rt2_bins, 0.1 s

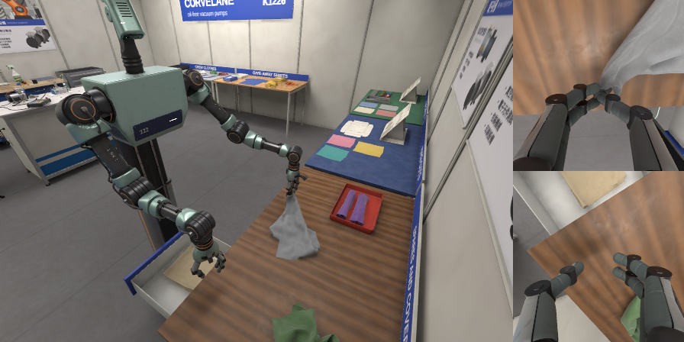R 518 -196 953, 0 0 -100, 42 91 0, 42, tips 0 -30 146, 12 29 147, -12 29 147. L 537 438 915, 0 0 -100, -11 -99 0, 0, tips 0 6 144, 12 -6 146, -12 -5 145. Base. Camera 950 -515 1716, -47 69 -55, 83 56 -2

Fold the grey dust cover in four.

0 128 128 128 128 128 128 171 128 128 128 128 128 128 128 128 128 127 127 128 128 128 128 255 128 128 128 128 128 128 128 128 128 129 130 128
